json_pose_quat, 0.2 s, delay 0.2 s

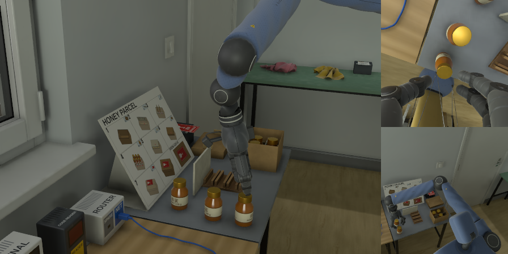R 641 260 133, -20 -16 -97, 43 -90 6, 48, tips 0 -36 177, 15 34 178, -15 35 178. Base. Camera 349 1289 661, 38 -86 -33, -91 -41 2
{"arm": {"position": [0.641, 0.260, 0.133], "rotation": [0.059, 0.967, 0.218, -0.115], "gripper": 0.048, "thumb": [0.000, -0.036, 0.177], "index": [0.015, 0.034, 0.178], "middle": [-0.015, 0.035, 0.178]}, "base": [0.000, 0.000, 0.000]}

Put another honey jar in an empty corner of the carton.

{"arm": {"position": [0.641, 0.259, 0.128], "index": [0.015, 0.035, 0.178]}}
